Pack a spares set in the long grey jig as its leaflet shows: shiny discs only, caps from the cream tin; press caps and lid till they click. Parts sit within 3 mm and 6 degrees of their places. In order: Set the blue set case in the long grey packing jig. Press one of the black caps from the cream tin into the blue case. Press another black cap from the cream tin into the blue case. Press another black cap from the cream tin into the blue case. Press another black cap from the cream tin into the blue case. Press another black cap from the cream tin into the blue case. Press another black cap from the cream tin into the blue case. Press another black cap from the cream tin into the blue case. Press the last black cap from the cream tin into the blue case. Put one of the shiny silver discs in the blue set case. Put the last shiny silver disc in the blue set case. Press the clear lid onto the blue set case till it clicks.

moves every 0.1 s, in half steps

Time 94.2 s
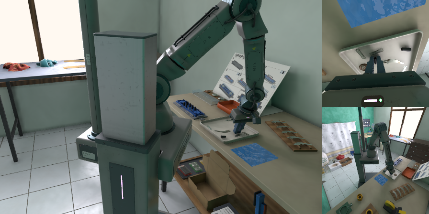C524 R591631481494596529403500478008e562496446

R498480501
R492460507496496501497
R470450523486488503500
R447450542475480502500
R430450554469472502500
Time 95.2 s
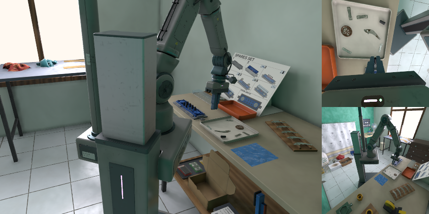C524 R565610502497598482420486441006e528481479

R443488568461436467506
R450498568466430457500
R459506565474428450500
R467512562482430447500
R474518560490430446500
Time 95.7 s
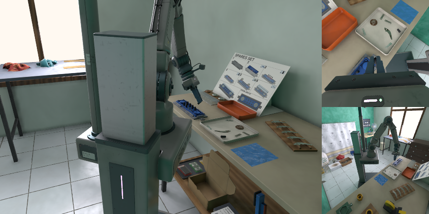C524 R553610520552580470464488407006e504486499

R478520558496430444500
R477522557504432444500
R477522557511432445500e382586568
R479524556517436450500e401602568
R482530551521442457500e420618568
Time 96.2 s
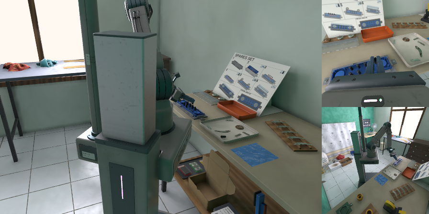C524 R547615536589542519522497403006e473505517

R488534532515460471500
R495532510506482487500
R502520499
R503508497500500500500
R501502497500500500506
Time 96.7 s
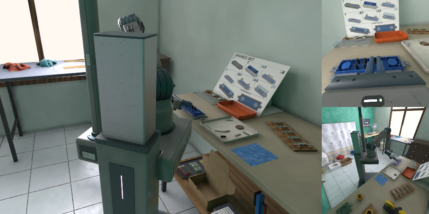C524 R545621540588528538540500408007e466521525

hold
R500500500500500500506
hold
hold
R500500500500500500506
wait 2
R496502508
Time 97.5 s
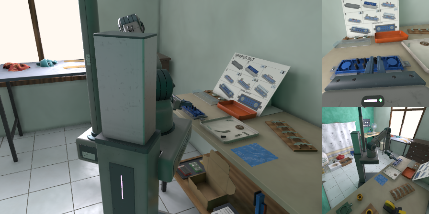C524 R545621540588528538540500408009e466521525

R494504515
R494504513
R496506508
R498512505
R501518502
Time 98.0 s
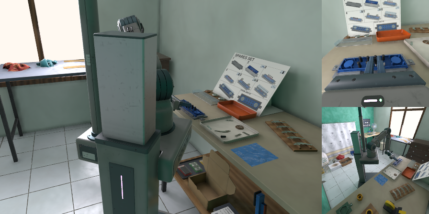C524 R544624543588528538540500408009e465523526

R500518500
R500520500
R502518499
R502520499
R502518499497500503506
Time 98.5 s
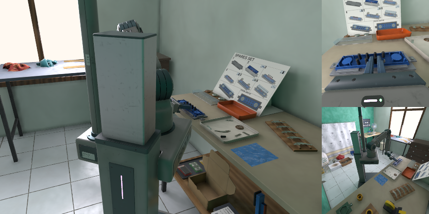C524 R543626543588526539540500408009e464528528

hold
R502514499
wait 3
R502508499
R502502499498500505510
R502502499498500505504
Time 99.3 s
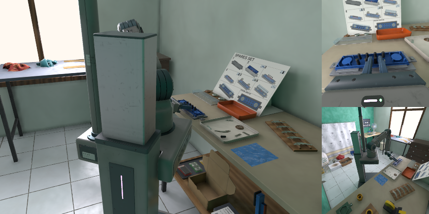C524 R544627543588528539540500408018e465527528

hold
hold
R500500500
R500492500
R500480500
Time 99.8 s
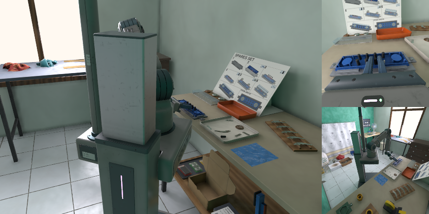C524 R544626543588529538540500408013e466525527

R500472500
R502470499
R511474488495502510500
R524478471490502525500
R546484448482504544500
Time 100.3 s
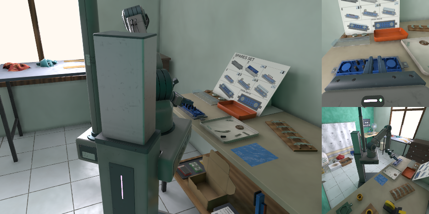C524 R547619539584542536539500408013e471512522

R562490428475506562503
R569492413472508573500
R567492407472508577500
R560494403474508572500
R553496401477510567500
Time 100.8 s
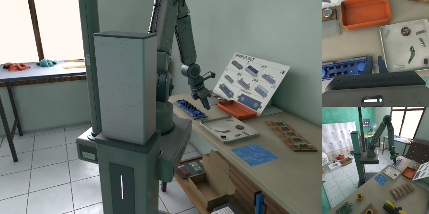C524 R564617514540590514532500405016e508483494

R544500396480514564500e586486443
R538506390483516561500e574508481
R529512388487518555500e573524502
R522516387490518550500
R516516387491518548500
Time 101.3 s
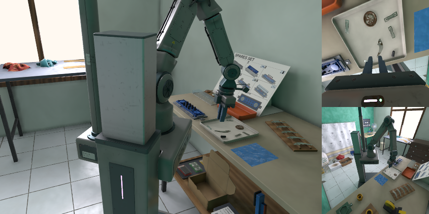C524 R573619484490600499517500401016e529485487

R514516394494518542500
R509522423495514529500
R504530456497508516500
R501522485498504507500
R501510496
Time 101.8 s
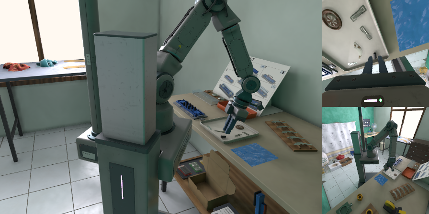C524 R575625469471596498508500400016e546495486

R500502500500500500500
hold
hold
hold
R496514501500504500500
R495526504500506500500
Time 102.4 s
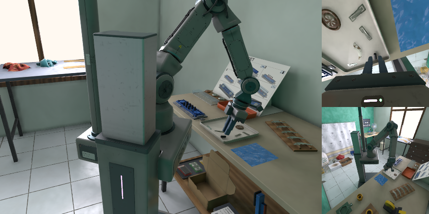C524 R574627470471596498506500400016e547496487

R498530501
R500524500
R500514500
R500504500500500500496
hold
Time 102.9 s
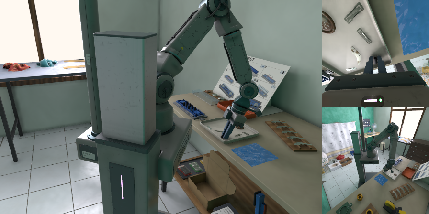C524 R574631470471596499505500400012e551499488

R500500500500500500497
hold
R500500500500500500497
hold
R501496502
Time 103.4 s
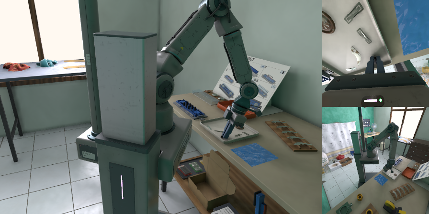C524 R574631470471596499505500400007e551499488

R500478506501500497500
R499460515501502489500
R497460552502502470500
R493468591504504450500
R492474611504506437500
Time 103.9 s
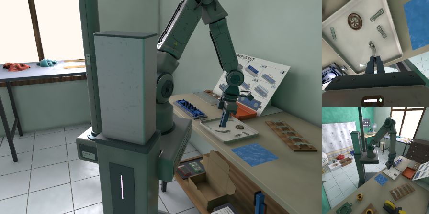C524 R574623484498600501503501400007e535488487

R491476615504506433500
R492478617504504431500
R487480617503504429500e406504554
R476482614504498427500e403526576
R462484610504490425500
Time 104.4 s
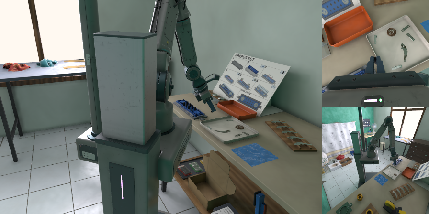C524 R569617515559580505503504400007e509486498

R441490599505476422500
R421498582507464423500
R412506564511458433500e376616600
R420514549510458444500
R448524528507470464500
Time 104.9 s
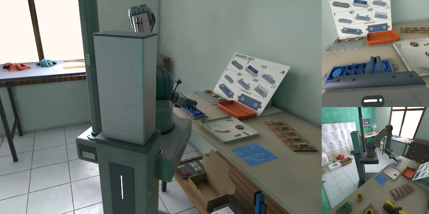C524 R549618533588532535537500407007e478511523

R478532510503486484500
R496524501
hold
R500502500500500500500
hold
hold
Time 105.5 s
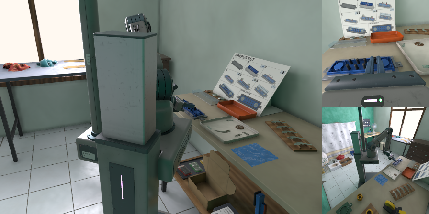C524 R547621534588528538540500408008e473521527

hold
R496504508
R494508515
R494508513
R496506508
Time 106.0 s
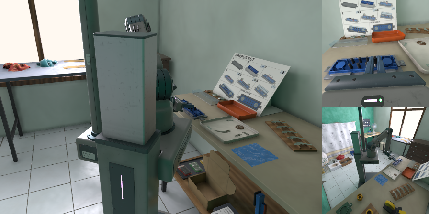C524 R546623536588529538540500408009e473521528

R499512503
R501518502
R500520500
R500520500
R502518499
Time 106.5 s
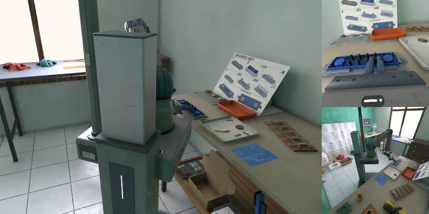C524 R546626537588528538540500408009e472526530

R502520499
R503520501
R503518501497500503506
hold
hold
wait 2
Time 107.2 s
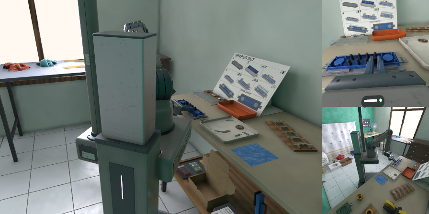C524 R546627537589525539540500408009e471528531

R503510501
R503504501496500508510
R503502501498500505504
hold
hold
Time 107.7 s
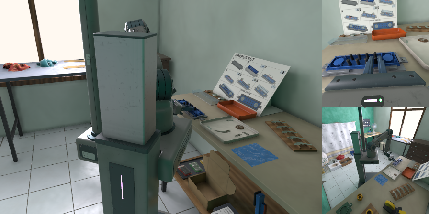C524 R546627537588528538540500408013e472526530

R500500500
R500492500
R500482500
R500472500
R500472500
